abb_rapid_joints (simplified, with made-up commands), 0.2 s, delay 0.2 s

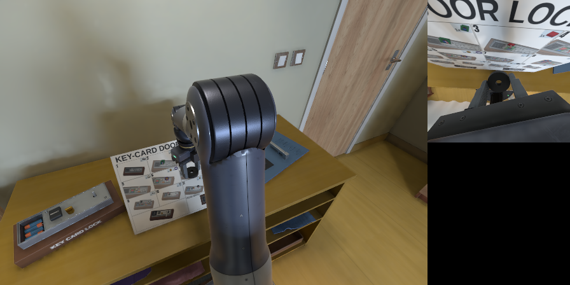R joints 14 25 91 0 64 -24, 465 -99 200, 0 -1 -100, 18 -98 0, 46. Torso joints 478. Base. Camera 12 106 734, 64 -43 -64, -55 -83 0
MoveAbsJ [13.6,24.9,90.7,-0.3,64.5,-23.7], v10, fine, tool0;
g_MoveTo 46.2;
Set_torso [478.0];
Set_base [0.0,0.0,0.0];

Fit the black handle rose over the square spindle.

MoveAbsJ [0.3,25.4,90.0,-0.1,64.6,-14.9], v300, fine, tool0;
g_MoveTo 36.4;
Set_base [0.0,0.1,0.0];
